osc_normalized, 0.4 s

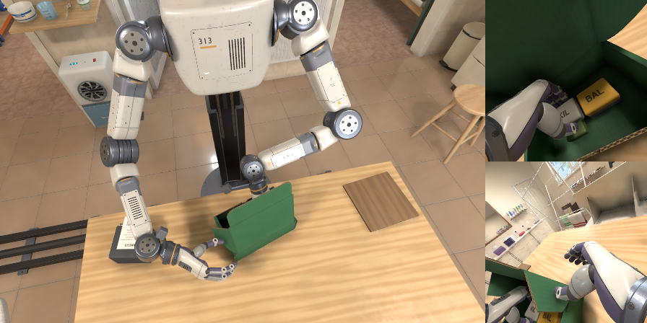R 562 -97 947, -28 89 -35, 95 30 0, 65, tips 13 9 124, 21 90 125, 4 89 126, -12 90 122, -27 92 108. L 441 47 838, 0 1 -100, -96 -28 -1, 42, tips 15 -13 124, 20 -70 125, 4 -70 125, -13 -70 121, -28 -65 109. Base. Camera 804 -64 1762, -56 8 -82, 19 98 -4

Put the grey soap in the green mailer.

[-0.094, 0.098, 0.047, 0.000, 0.000, 0.000, -0.55, 0.009, -0.020, 0.001, 0.000, 0.000, 0.000, 0.000, 0.000, 0.000, 0.000, 0.000, 0.000, 0.000, 0.000, 0.000, 0.000, 0.000, 0.000, 0.000, 0.000, 0.000, 0.43, 0.000, 0.000, 0.000, 0.000, 0.000, 0.000, 0.000, 0.000, 0.000, 0.000, 0.000, 0.000, 0.000, 0.000, 0.000, 0.000, 0.000, 0.000]
